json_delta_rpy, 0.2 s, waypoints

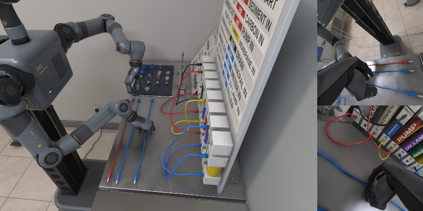R 505 -16 -1, 0 0 -100, 100 -3 0, 0, tips 18 36 108, 24 52 109, 6 44 65, -13 41 58. L 446 155 154, 42 -1 -91, 72 61 32, 29, tips 17 -24 124, 26 -70 125, 6 -70 125, -15 -70 121. Base. Camera 663 -668 791, -10 74 -67, 99 10 -3

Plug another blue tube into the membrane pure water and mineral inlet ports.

{"right": {"position": {"x": 1.0, "y": -0.3, "z": 1.9}, "rotation": {"roll": -0.1, "pitch": 0.1, "yaw": 0.0}, "thumb": {"thumb_x": 1.9, "thumb_y": 13.8, "thumb_z": -6.8}, "index": {"index_x": -1.0, "index_y": -12.7, "index_z": -8.8}, "middle": {"middle_x": 0.0, "middle_y": 1.0, "middle_z": -2.0}, "ring": {"ring_x": 0.1, "ring_y": 0.7, "ring_z": -0.8}}, "left": {"position": {"x": 0.8, "y": 0.1, "z": -0.3}, "grip": 0.31, "thumb": {"thumb_x": -0.2, "thumb_y": 0.4, "thumb_z": -0.8}, "index": {"index_x": 0.4, "index_y": -0.8, "index_z": -0.1}, "middle": {"middle_x": 0.0, "middle_y": -0.4, "middle_z": 0.1}, "ring": {"ring_x": 0.1, "ring_y": -0.9, "ring_z": 0.4}}, "base": {"forward": -0.2, "left": 0.0, "turn_left": 0.0}}
